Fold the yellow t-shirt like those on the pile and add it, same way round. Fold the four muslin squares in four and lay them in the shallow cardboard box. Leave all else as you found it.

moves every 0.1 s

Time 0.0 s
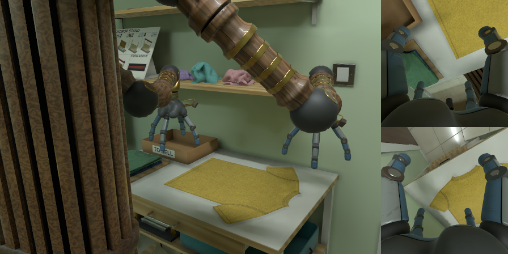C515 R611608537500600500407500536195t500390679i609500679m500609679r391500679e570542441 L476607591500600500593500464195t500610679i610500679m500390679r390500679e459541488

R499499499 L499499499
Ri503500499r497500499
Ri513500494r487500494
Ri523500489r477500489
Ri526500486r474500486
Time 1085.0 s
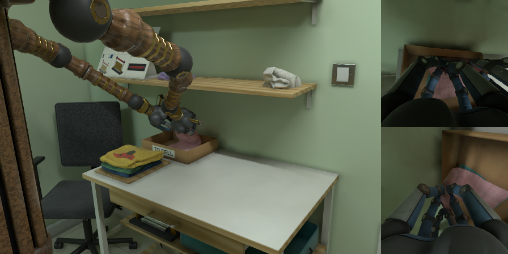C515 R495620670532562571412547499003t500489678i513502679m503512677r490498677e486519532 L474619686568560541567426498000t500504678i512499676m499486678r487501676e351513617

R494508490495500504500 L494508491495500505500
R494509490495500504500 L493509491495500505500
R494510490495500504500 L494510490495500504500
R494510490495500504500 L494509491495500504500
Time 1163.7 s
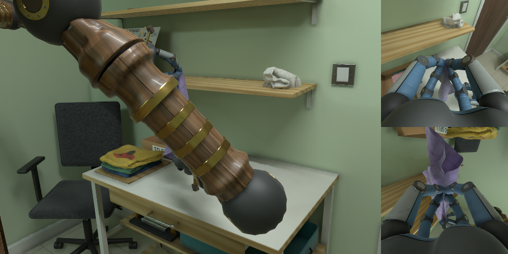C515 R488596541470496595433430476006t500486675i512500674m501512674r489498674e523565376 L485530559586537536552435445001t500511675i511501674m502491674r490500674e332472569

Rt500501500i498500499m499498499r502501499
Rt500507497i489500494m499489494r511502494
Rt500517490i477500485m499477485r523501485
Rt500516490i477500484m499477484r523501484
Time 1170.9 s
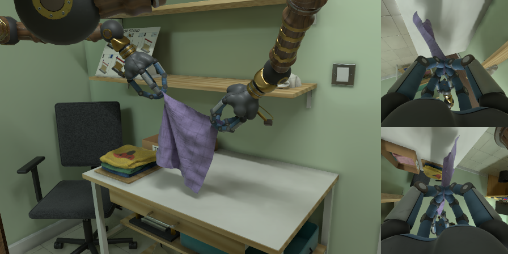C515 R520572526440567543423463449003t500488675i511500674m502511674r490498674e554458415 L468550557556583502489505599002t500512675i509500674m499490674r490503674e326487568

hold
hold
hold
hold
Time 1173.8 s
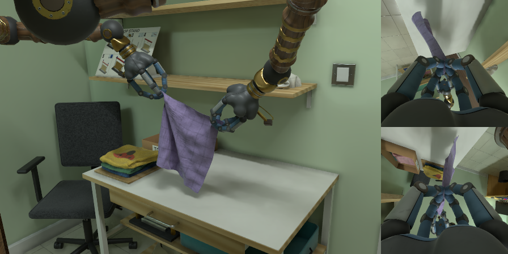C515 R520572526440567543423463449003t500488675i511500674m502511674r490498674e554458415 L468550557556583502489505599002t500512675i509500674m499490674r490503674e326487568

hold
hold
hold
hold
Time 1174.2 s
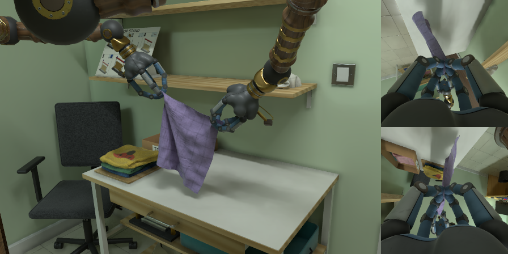C515 R520572526440567543423463449003t500488675i511500674m502511674r490498674e554458415 L468550557556583502489505599002t500512675i509500674m499490674r490503674e326487568

hold
hold
hold
R503497500499500498500 L497500496498496500500
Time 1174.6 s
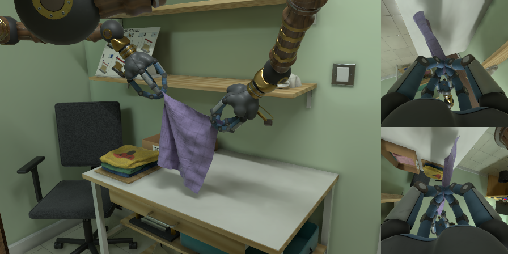C515 R520572526440567543423463449003t500488675i511500674m502511674r490498674e554458415 L468550557556583502489505599002t500512675i509500674m499490674r490503674e326487568

R507495501499499496500e499500504 L496502493497493501500
R510492502499497494500e499499503 L494503490497490503500
R513491502499497493500e497495507 L494505487496487504500
R513491504499497492500e496493508 L496505485496486504500
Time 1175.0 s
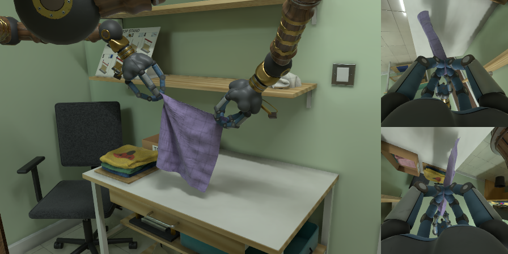C515 R525570528444572540421468447003t500488675i511500674m502511674r490498674e553455416 L466552553552585506474509596002t500512675i509499673m499490674r490503674e327487568

R511491505498497492500e497496507 L496505485495486504500
R511491505498497492500e497497507 L497505485495486504500
R511492505498497491500e497498508 L498505485496486504500
R509492505498497491500 L499504485496486504500
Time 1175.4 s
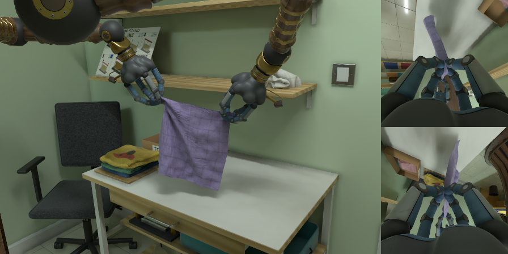C515 R530567530452580536420477444003t500488675i511500674m502511674r490498674e552452418 L465555547545589510453514587002t500512675i509499673m499490674r490503674e334488570

R508493505499497492500 L501504484495487504500
R508494506499497492500e495496513 L501504484495487504500
R508495507498497492500e495498513 L502504484495486504500
R507496507498497492500e494497514 L503504484496486504500
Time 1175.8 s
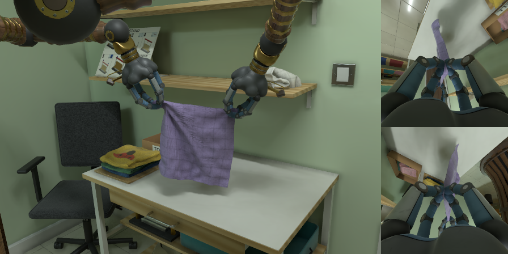C515 R534565533460586532421486441003t500488675i511500674m502511674r490498674e549448422 L466557540538592512435517574002t500512675i509499673m498490674r490503674e343489571

R506497506499497491500e494497514 L503504484496486504500
R505497507499497492500e494499515 L504503484496486504500m502524483
R504498507498497493500e495503516 L506503484496487504500
R504499508497497494500e496507516 L508503482496488503500
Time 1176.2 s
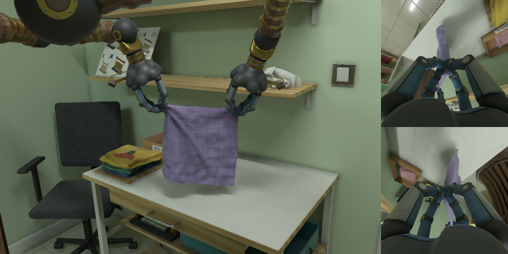C515 R537564537469591528423493437003t500488675i511500674m502511674r490498674e546446427 L468559533529595513420517557002t500512675i509499673m498490674r490503674e355490571

R503499508498497495500 L510503481496488503500
R502499509498496495500 L513502480497488504500
R501498509498496495500e495507517 L515502478497488504500e539502494
R499499510498497494500e496509516 L517502476496488504500e539502493
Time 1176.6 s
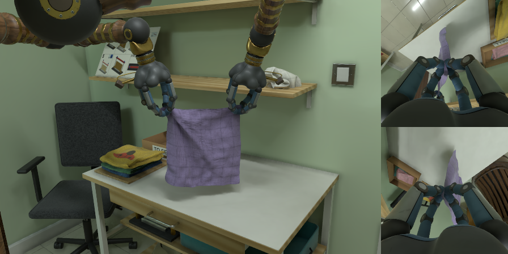C515 R539564541475594524426497433003t500488675i511500674m502511674r490498674e544447433 L474561525522597513409515540002t500512675i509499673m498490674r490503674e370492570

R499499510497497494500e495509517 L519502475496488503500e540504491
R497499511498497495500e494509519 L521502475497488503500
R497498511498497495500e493507518 L522502475497488503500
R496498512498496494500e493509519 L524502473497487503500
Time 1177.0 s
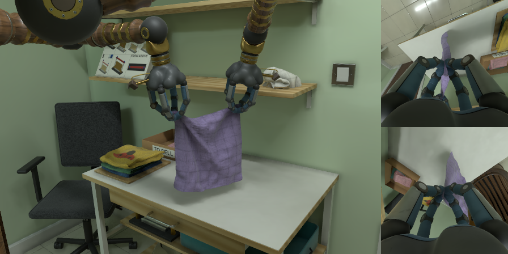C515 R539564546481596519429500430003t500488675i511500674m502511674r490498674e542449439 L484562514514598511403512521003t500512675i508498673m498490674r490503674e388493565

R496498512498497494500e493510519 L524502473497488503500
R495499510498497495500e493510518 L523501475497489503500
R495499509498498496500e494510515 L520500479497491503500
R495499507499498497500e497511511 L515500484498493501500
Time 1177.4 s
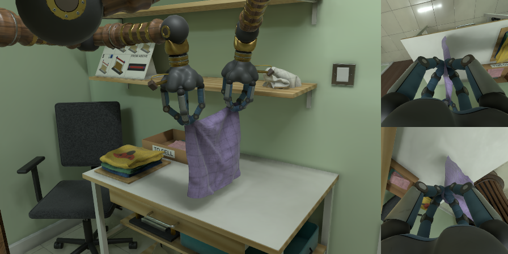C515 R538564551488598515432503427003t500488675i511500673m502511674r490498674e539451444 L495563503507599508400506504003t500512675i508498673m498489674r490503674e405495558

R496499505499498498500e498511509 L510500489498495500500
Re499510507 L504500494
R498499501500500499500
L498499500500500500500
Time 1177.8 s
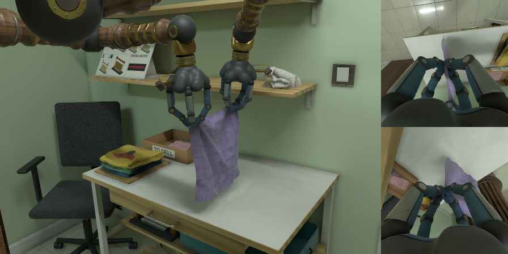C515 R537564552489598514433504425003t500488675i511500673m502511674r490498674e539452446 L498564500506600506400506499003t500512675i508498673m498489674r490503674e408496555

hold
hold
hold
L498499500
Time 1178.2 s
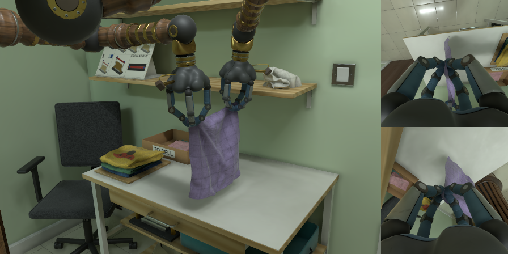C515 R537564552489598514433504425003t500488675i511500673m502511674r490498674e539452446 L498563500506600506400506499003t500512675i508498673m498489674r490503674e408495555

L498499501
hold
hold
hold
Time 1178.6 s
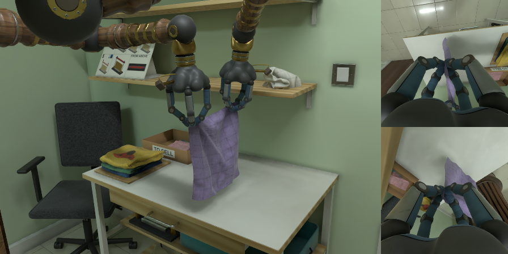C515 R537564552489598514433504426003t500488675i511500673m502511674r490498674e538452446 L498563501506600506400506499003t500512675i508498673m498489674r490503674e408496556

hold
hold
hold
hold
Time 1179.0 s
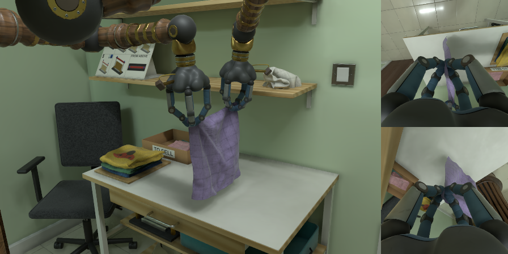C515 R537564552489598514433504426003t500488675i511500673m502511674r490498674e539452446 L498563501506600506400506499003t500512675i508498673m498489674r490503674e408496556

R498498499
Re499508503 Le501503500
L498498499
Re499511502 Le501506500
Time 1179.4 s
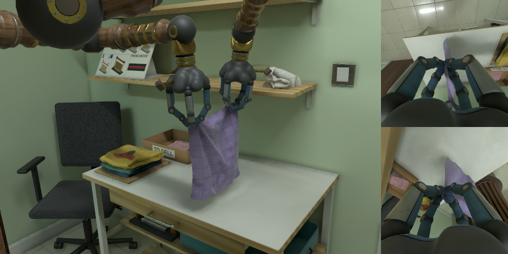C515 R537564552489598514433504426003t500488675i511500673m502511674r490498674e538453445 L498563501506600506400506499003t500512675i508498673m498489674r490503674e408496556

R499497500e498512502 Le501508500
Re498514501 Le501510500
Re498514501 Le502509500
Re498514501 Le502510500
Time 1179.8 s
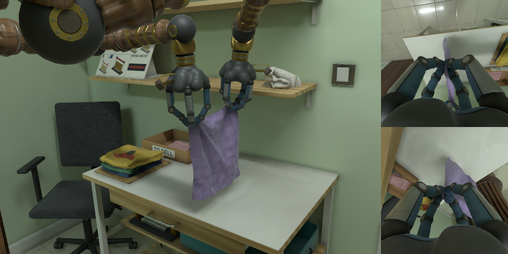C515 R537564552489598515433504426003t500488675i511500673m502511674r490498674e538456444 L498563501506600506400506499003t500512675i508498673m498489674r490503674e409499556

Re498515501 Le502510500
Re498516501 Le502510500
Re497516502 Le502510500
Re497516502 Le502510499
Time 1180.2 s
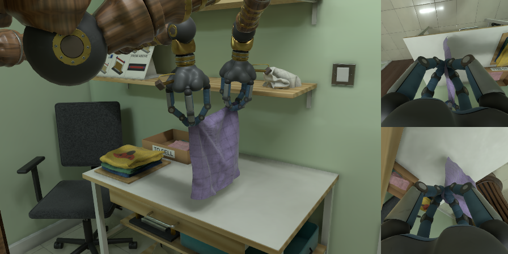C515 R537564552489598515433504426003t500488675i511500673m502511674r490498674e537460442 L498563501506600506400506499003t500512675i508498673m498489674r490503674e409503556

Re497517502 Le502510499
Re497516502 Le501510499
R498499500e498515503 L499500500e501510499
Re498514503 Le501508499
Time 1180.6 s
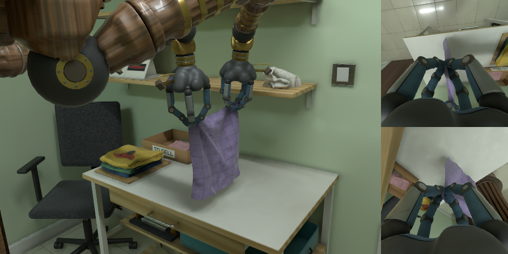C515 R537564552490598515433504426003t500488675i511500673m502511674r490498674e536465441 L498563501506600506400506499003t500512675i508498673m498489674r490503674e410507556

Re498512504 Le501507499
R498500499e499511504 Le501506499
Re499509504 L498500500
hold
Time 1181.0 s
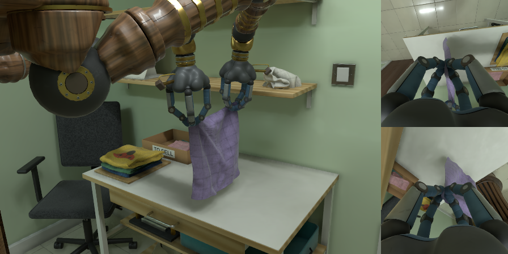C515 R537564552489598514433504426003t500488675i511500673m502511674r490498674e535467441 L498563501506600506400506499003t500512675i508498673m498489674r490503674e410509556

hold
hold
hold
hold
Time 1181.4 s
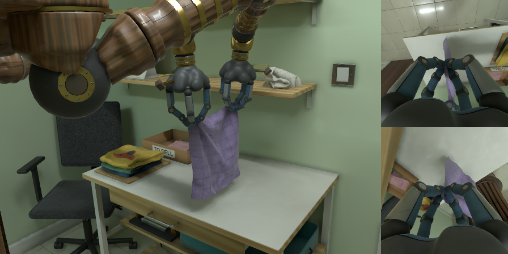C515 R537564552489598514433504426003t500488675i511500673m502511674r490498674e535467441 L498563501506600506400506499003t500512675i508498673m498489674r490503674e410509556

R498501500 L498502499500499500500
R498503499500499500500e504513504 L498504498499499501500
R498504499500498500500e507517503 L497507497499498501500
R499506500500498500500e506517503 L497510497499498501500
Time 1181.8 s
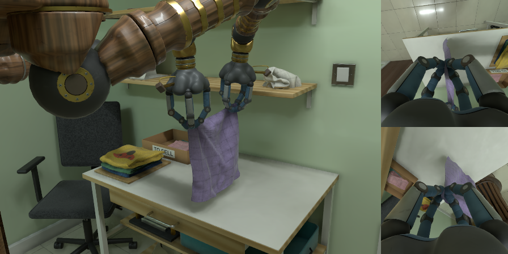C515 R537566552489598514435504424003t500488675i511500673m502511674r490498674e537470440 L497566500504600505400505497003t500512675i508498673m498489674r490503674e410511555

R499507499500498500500e505516504 L497511497498498502500
R498506499500498500500e505517504 L496511498498498502500
R498506500500498500500e505517504 L496510498498498501500
R497506500500498500500e504516505 L496510497498498501500
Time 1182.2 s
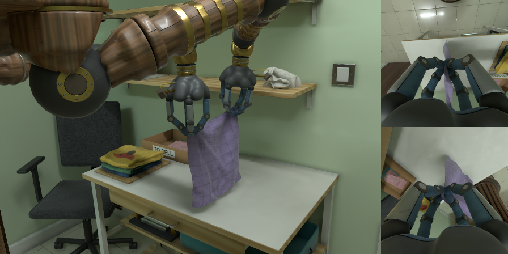C515 R537569552488598514437503422003t500488675i511500673m502511674r490498674e539475440 L496571499502600502400502494003t500512675i508498673m498489674r490503674e410514555

R498506499500498500500e502513505 L497509497498498501500
R498505499e501510505 L497508498499498501500
R498503500500499499500 L497505499499499501500
L498503499
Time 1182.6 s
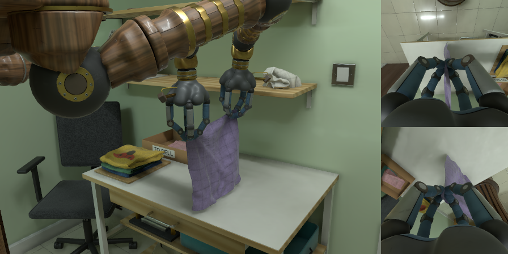C515 R537571552488598513439504421003t500488675i511500673m502511674r490498674e540477440 L496574498500600500400500492003t500512675i508498673m498489674r490503674e410517555

L498502499
L498500499500499500500
hold
L498499500500500500500
hold
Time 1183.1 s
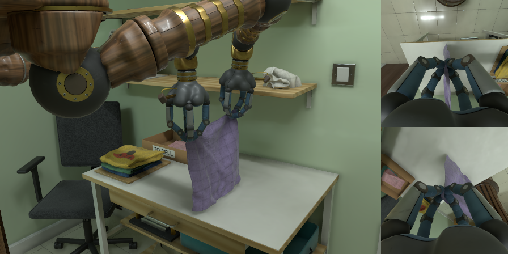C515 R537571552489598513439504421003t500488675i511500673m502511674r490498674e540477440 L495575498500600500400500492003t500512675i508498673m498489674r490503674e410517555

R498500500
hold
hold
hold
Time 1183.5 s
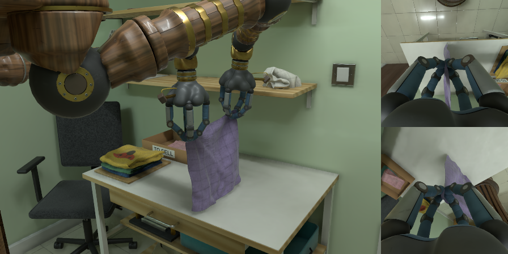C515 R537572552489598513439504421003t500488675i510500673m502511674r490498674e540477440 L495575498500600500400500492003t500512675i508498673m498489674r490503674e410517555

hold
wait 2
L499497499
R498499499 L499495499
R498498498 L498494499
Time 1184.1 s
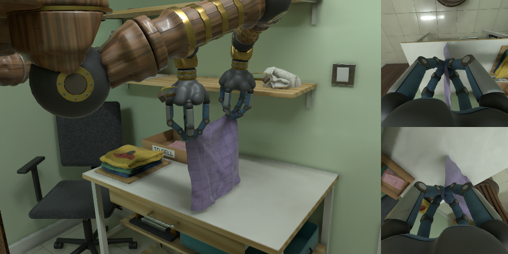C515 R537572552489598513439504421003t500488675i510500673m502511674r490498674e540477440 L495574498500600500400500492003t500512675i508498673m498489674r490503674e410517555

R498498498500501500500 L498492499
L498491500
R497499499501501500500 L498491500
R497499499501501500500 L498492499500501500500
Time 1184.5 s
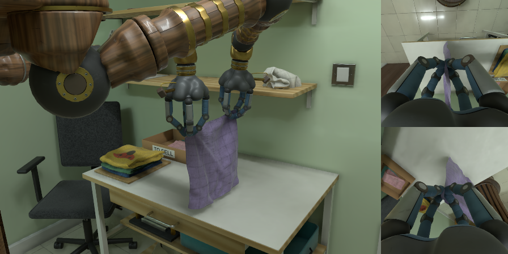C515 R536572552489598514437504422003t500488675i510500673m502511674r490498674e540477440 L495570498500600500400500492003t500512675i508498673m498489674r490503674e410515555

R498499499 L498493499
R499499499500501500500 L498495499
R498500499
R497503500 L497502500
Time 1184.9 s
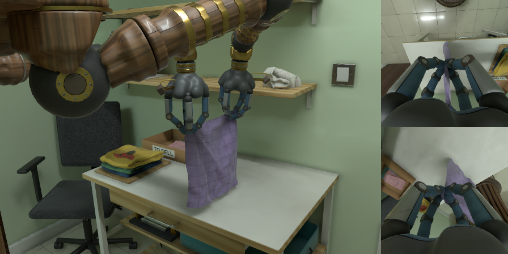C515 R536572551489598515437504423003t500488675i510500673m502511674r490498674e541477439 L495569498500600500400500493003t500512675i508498673m498489674r490503674e410514555

R496507501 L496507502
R494511503 L494511504
R492514505501500500500 L492514505e490507506
R489514506501500501500 L490514507
